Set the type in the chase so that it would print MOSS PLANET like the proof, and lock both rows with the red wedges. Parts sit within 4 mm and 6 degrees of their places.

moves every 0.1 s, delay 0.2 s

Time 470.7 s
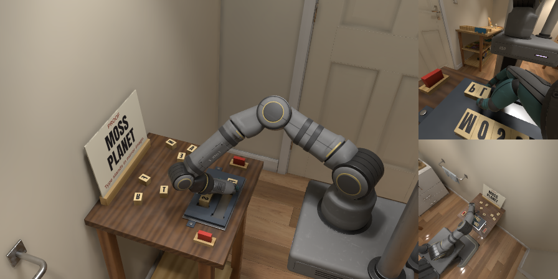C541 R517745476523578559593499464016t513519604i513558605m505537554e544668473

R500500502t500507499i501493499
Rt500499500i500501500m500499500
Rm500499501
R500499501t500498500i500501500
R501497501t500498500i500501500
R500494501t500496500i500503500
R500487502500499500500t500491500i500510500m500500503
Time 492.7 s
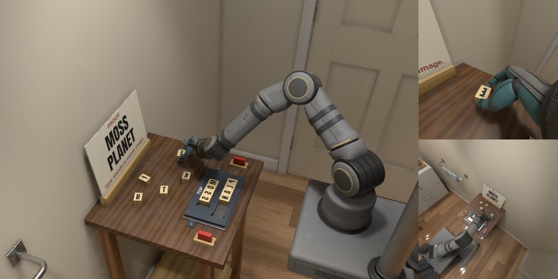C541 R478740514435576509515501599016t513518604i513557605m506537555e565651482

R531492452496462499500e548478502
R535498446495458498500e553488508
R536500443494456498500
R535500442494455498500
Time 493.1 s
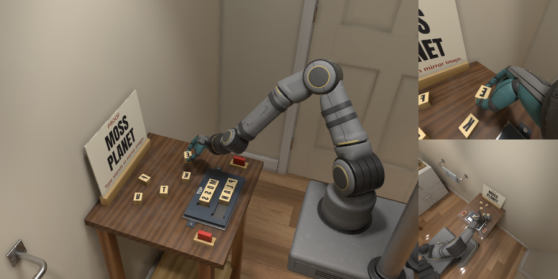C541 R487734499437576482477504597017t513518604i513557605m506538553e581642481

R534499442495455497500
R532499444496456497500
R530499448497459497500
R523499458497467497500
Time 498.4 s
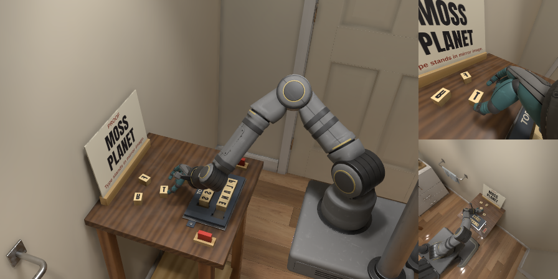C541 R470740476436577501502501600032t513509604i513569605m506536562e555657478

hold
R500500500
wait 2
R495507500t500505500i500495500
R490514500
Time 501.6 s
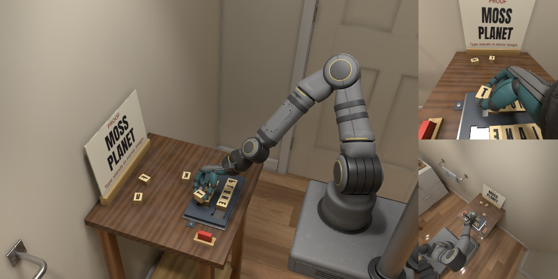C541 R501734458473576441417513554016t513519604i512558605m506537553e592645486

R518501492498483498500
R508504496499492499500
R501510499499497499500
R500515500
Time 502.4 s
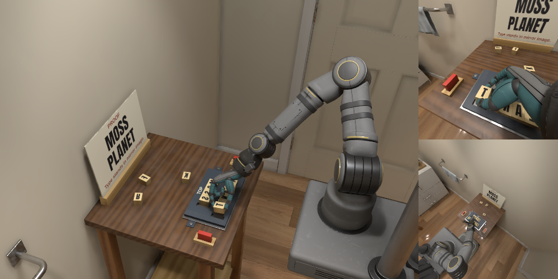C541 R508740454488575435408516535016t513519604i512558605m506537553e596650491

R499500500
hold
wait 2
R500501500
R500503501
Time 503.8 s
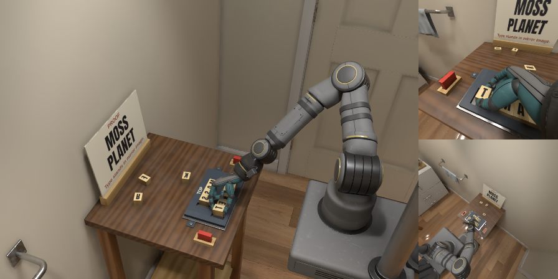C541 R508743455480576438407504535016t513519605i512558605m506537553e600659496

R501503501
hold
hold
hold
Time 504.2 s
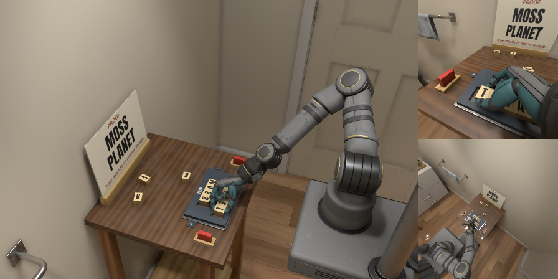C541 R509745455477575439406500535017t513519604i513558605m506537553e603664498

Rt501512497i502489497m500500499
Rt500504499i500497499m500500499
R500499501t500499500i500501500m500500501
Rt500499500i500501500m500500501
R499497501t500498500i500501500
R499494500t500498500i500502500
R499486498t500494500i500506500m500500502
R497478494501500500500t500489500i500512500m500499505
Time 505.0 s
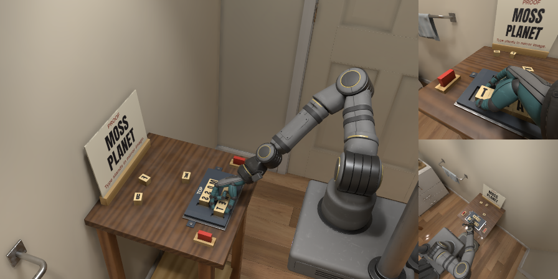C541 R508744455477575438406500535020t513516605i512560605m506537554e603663497

R492473484502500499500m500499506
R487473473503500499500m500500505
R482482461504500499500m500500504
R480493457504500499500t500499500
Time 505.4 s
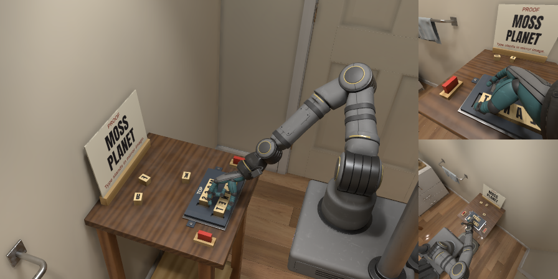C541 R507736452477577440407500535034t512507605i512571605m506536559e600653492

R483505462504500499500
R487512472503500499500
R493513484
R497509493
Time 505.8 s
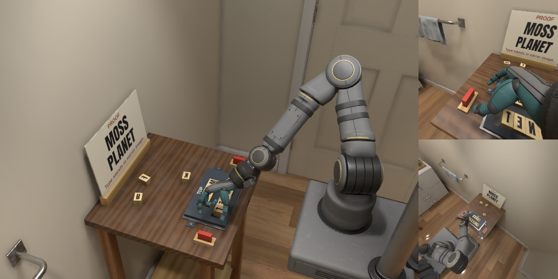C541 R500734438479580444406500535037t512505605i512572605m506536562e584647487

R499504499
hold
hold
R500500501
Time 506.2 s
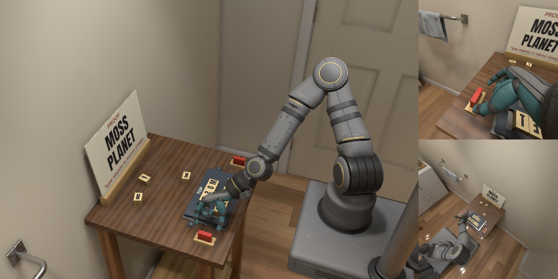C541 R499738435479581445406500535037t512505605i512572605m506536562e581649488

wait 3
R498507495t500503500i500497500
R496513491t500505500i500494500
R495515490
R496512492t500504500i500495500
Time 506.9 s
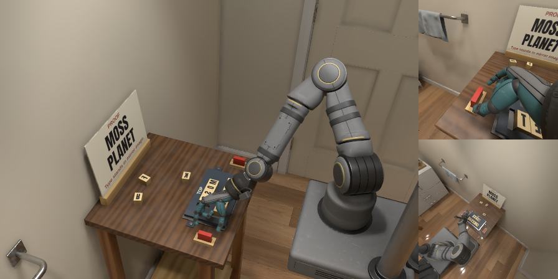C541 R498740433479580444406500535033t512507605i512570605m506536562e579651489

Rt500504500i500495500
R500503499t500504500i500495500
Rt500504500i500495500
R500500500t500504500i501500500
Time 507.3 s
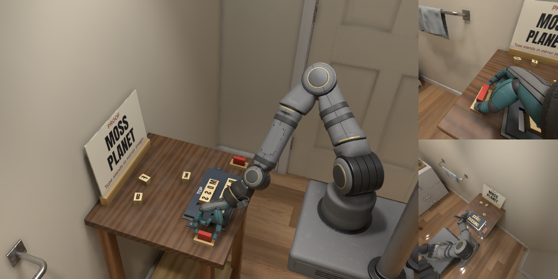C541 R497743431479580445407500536026t513512605i512564605m506536562e575654489

Rt500504500
Rt500507499i501492499
Rt502523494i503475493m500500498
Rt504537486i505462484m500500497
Rt505541482i507459479
Rt505541482i507459479m500500497
Rt505541481m500500497
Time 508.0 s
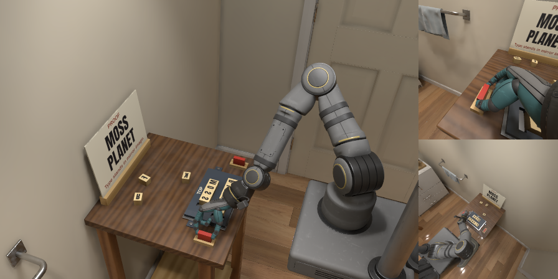C541 R497743431479581445407500536020t513516604i513561605m506536559e575654489

hold
R500497501m500500497
R500493501
R501483503500500499500
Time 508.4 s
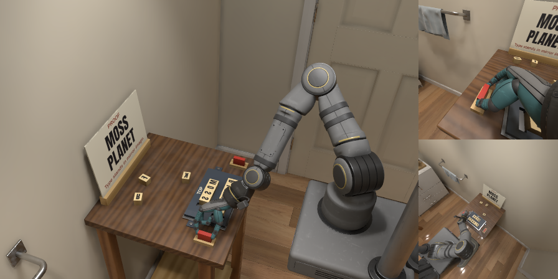C541 R497743431479581445406500535020t513517604i512562605m506536556e575654489

R502473507m500501498
R507467518499501497500
R514469529498500495500
R519478539497500493500
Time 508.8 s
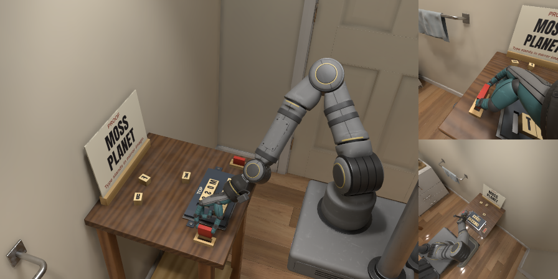C541 R498735434480581445407501536020t513517604i512562605m506537554e581645485

R520488541497500492500
R515500533498500494500
R509509522499500496500
R504517511
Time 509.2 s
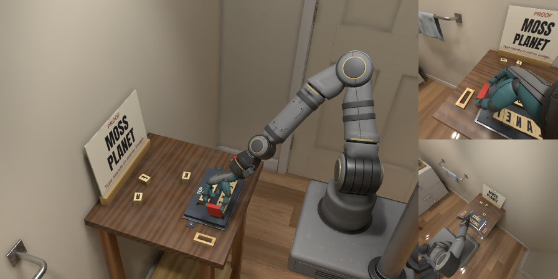C541 R505729447487580442407511536020t513517604i512562605m506538553e595639480

R502521504
R500519501
R500513500
R499506500500500500500
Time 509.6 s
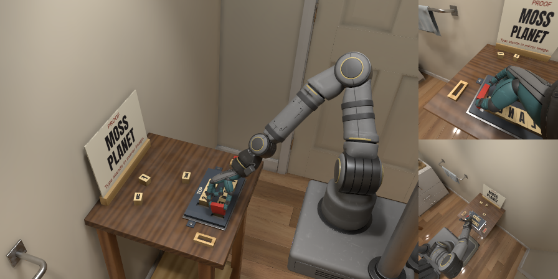C541 R507736450488580441407512536020t513517604i512562605m506538553e593643485

R500502500
hold
hold
hold
R500500501499499501500
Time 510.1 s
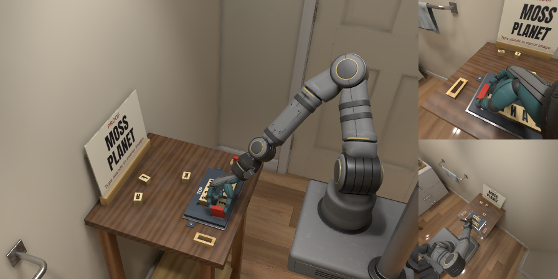C541 R507737450488580441407512536020t513517604i512562605m506538553e593645486

R499501503499497503500
R499502504499497503500
R500504503499498502500t503540481m500500499
R499504502
R497503502
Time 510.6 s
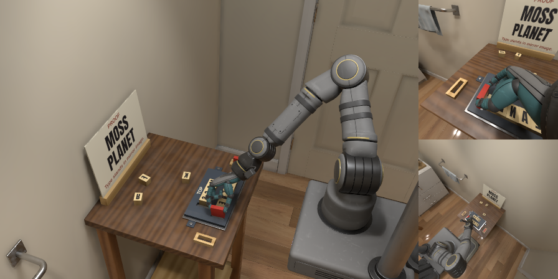C541 R507738451488579440406510533020t513517604i512562605m506538553e594648489

R496502501500500501500
R498501501501500502500
R501501500502500505500
R503502500503500508500
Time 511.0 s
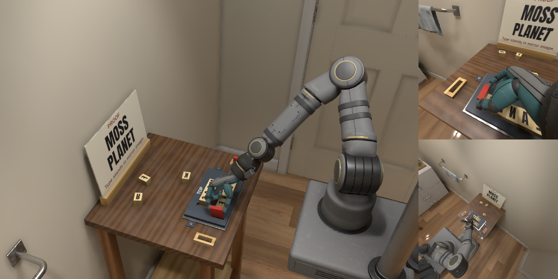C541 R506739451487579440406509532020t512517604i512562605m506537552e594650491

R503503499503500509500
R503504499503500508500
R502504499502500505500
hold
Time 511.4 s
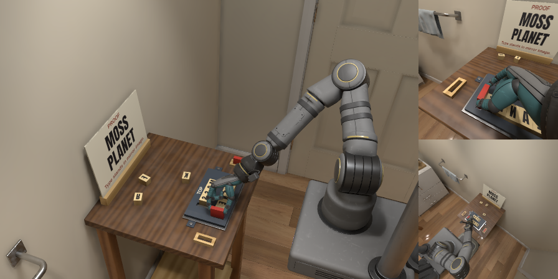C541 R507740451479579443405498532020t512517604i512562605m506537552e599656494

hold
hold
R499502500
R499504499499502498500
R499506499
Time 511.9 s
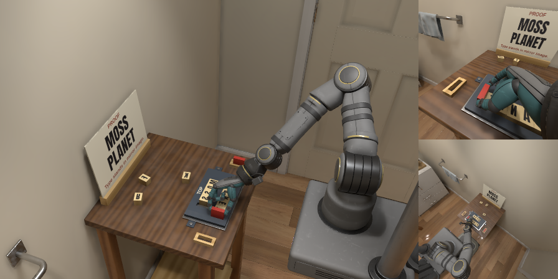C541 R507740451477580444405496532020t512517604i512562605m506537552e600658495

R499507499
R499507500
R499508500
hold
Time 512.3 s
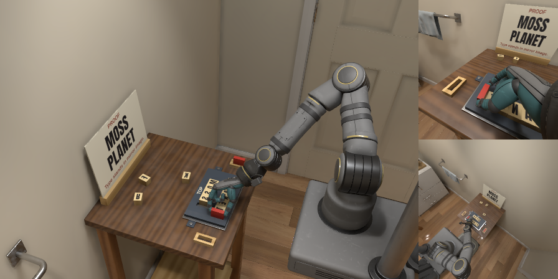C541 R507742450477579444406497534020t513517604i512562605m506537552e599658496

R499507499t504541481
R499507499
hold
hold
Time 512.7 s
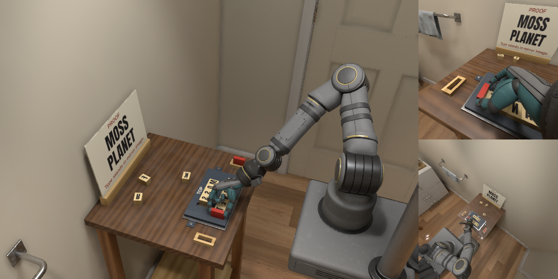C541 R507742451477579444406497534020t515517604i513562605m506537552e598659496

hold
R499504499t501522494i503477493
R499502499t499500500i500499500
Rt500499500i500501500
Rt500499500i500502500
Rt500499500i500502500
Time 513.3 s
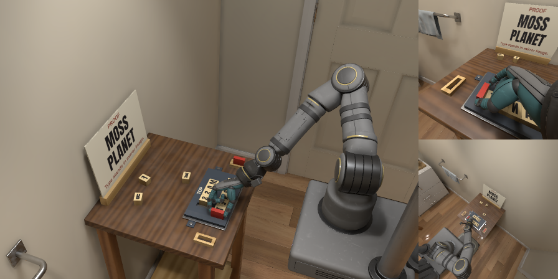C541 R507743451477579444406497534022t515515604i512563605m506537552e598659496

Rt500498500i500502500
R500497500t499491499i500508500m500499504
R500493500t498490500i500511500m500500505
R501484503t498492500i500508500m500500505
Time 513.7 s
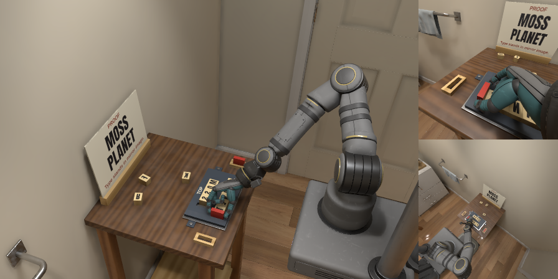C541 R507743450477579444406498534026t515513604i512566605m506537552e598659496

R502477508t498497500i500502500m500500505
R506474521t499500500m500500505
R511477534500500499500
R516485550500501499500
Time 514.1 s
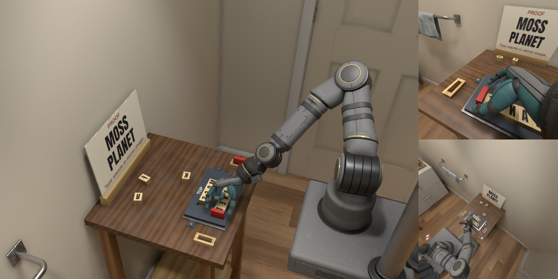C541 R508736453478580444406498534038t513505604i512574605m506537560e603653492

R519493560
R521498565500500499500e529507495
R522500566500500499500
R522500566m499500501
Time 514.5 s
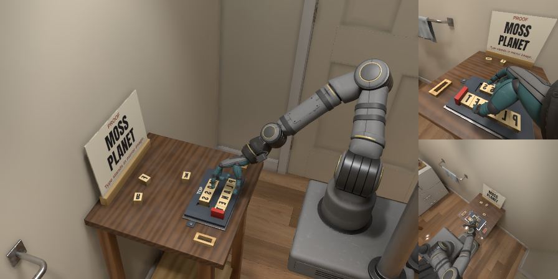C541 R515732473478580444406498535037t513505604i512573605m506537562e615653489

R522501566501501499500
R521503565
R519506560
R515511548500500499500
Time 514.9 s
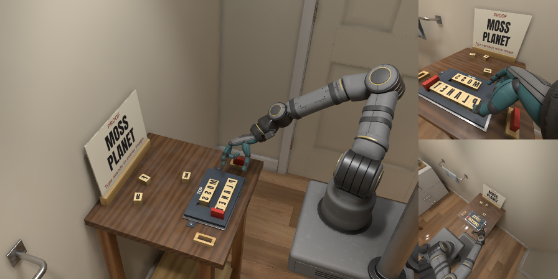C541 R522732494478580444406499535037t513505604i512573605m505537562e620657489

R511515534
R505514518
R502510508
R500505502
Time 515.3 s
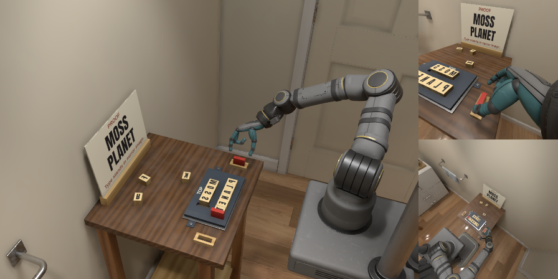C541 R528737512479580444406500535037t513505604i512573605m505537563e620663492

hold
hold
hold
hold
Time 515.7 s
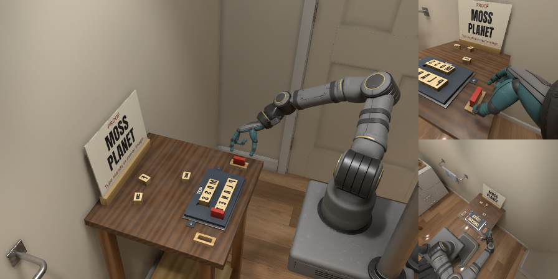C541 R529738512479580445406500535037t513505604i512573605m505537563e620663493

R497507495t500505500i500495500
R495513490
R494515489t500505500i500495500
R496511491t500505500i500495500
R498507495t500505500i501495500
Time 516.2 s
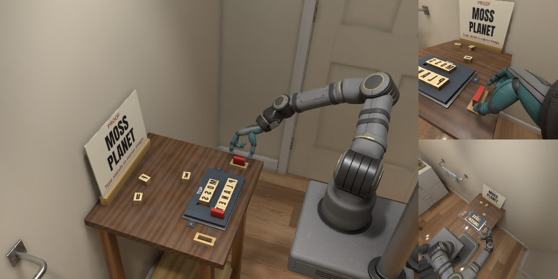C541 R527742509479580445406500535030t513510604i512568605m505537563e619665493

Ri500495500
Rt500504500i500495500
Rt500504500i500495500
Rt500499500i500499500
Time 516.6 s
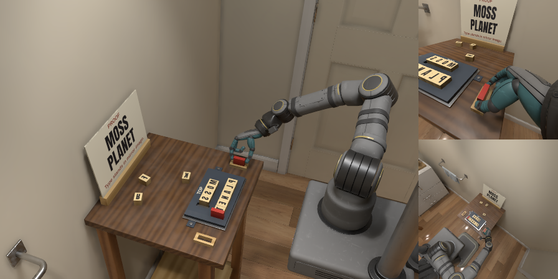C541 R527743508479580445406500535023t513514604i513563605m505537562e619666494

Rt501515497i502484496m501500499
Rt502531491i504469489m501500497
Rt504542482i506460480
Ri506461481m500500497
Rt504542481i506460480m500500497
R499499500
Rt505541481m500500497
hold
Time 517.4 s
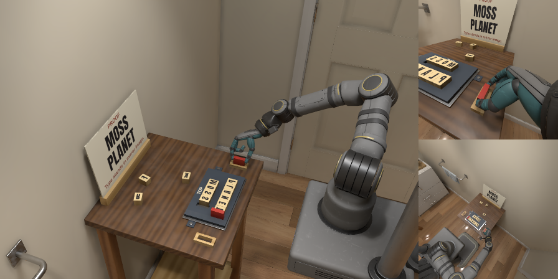C541 R527743508479580445406500535020t513517604i513562605m506537558e619666494

hold
R498500501m500500498
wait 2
Rm500501498
hold
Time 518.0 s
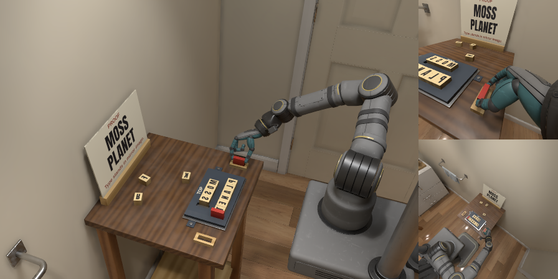C541 R527743508479580445406500535020t513517604i513562605m506538554e619666494

hold
R499497500
R499493500
R498483498
R497474496500501499500
R491468487
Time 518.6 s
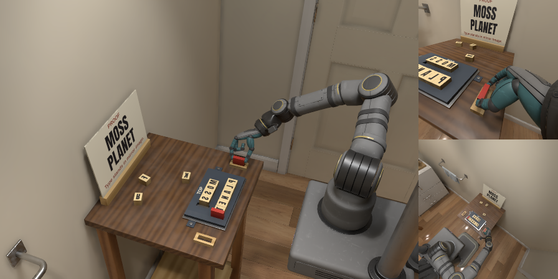C541 R526741508479581445406500535021t513517604i513562605m506538553e619664493

R484469475499500498500
R474476461499499497500
R467486450499500496500
R463494444498500496500
